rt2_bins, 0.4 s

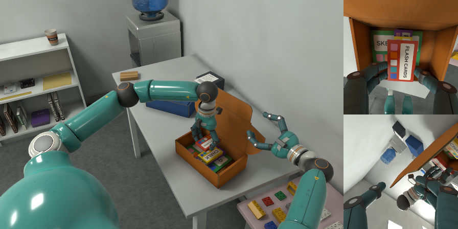R 691 -153 245, 19 98 -1, -67 12 -74, 63, tips 0 -41 146, 12 39 147, -12 40 146. L 592 2 118, 1 1 -100, -1 -100 -1, 52, tips 0 35 145, 12 -33 146, -12 -33 146. Base. Camera 32 -522 855, 48 62 -62, 77 -64 -4

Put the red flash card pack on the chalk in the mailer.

0 128 128 128 128 128 128 127 128 128 128 128 128 128 128 128 128 136 125 87 128 128 128 180 128 128 128 128 128 128 128 128 128 128 128 128
